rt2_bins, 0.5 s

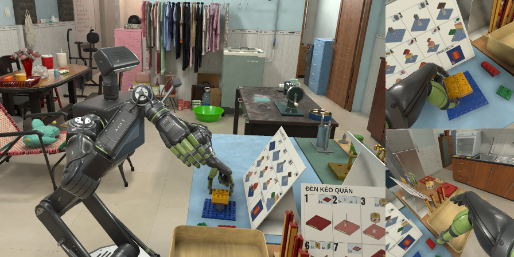R 527 -295 353, 50 41 -76, 64 -77 0, 96, tips 15 -12 123, 21 106 124, 4 106 125, -13 107 122, -28 104 102. L 524 -21 70, 8 -30 -95, -97 -26 0, 38, tips 16 -11 124, 15 -84 125, 6 -45 63, -10 -43 56, -22 -42 51. Base. Camera 850 -1145 739, -35 88 -33, 92 38 3

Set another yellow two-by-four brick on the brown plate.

0 128 128 128 128 128 128 0 128 128 128 128 128 128 128 128 128 128 128 128 128 128 128 129 129 129 128 128 128 194 128 128 128 128 128 128 128 128 128 128 128 128 128 128 128 128 128 128
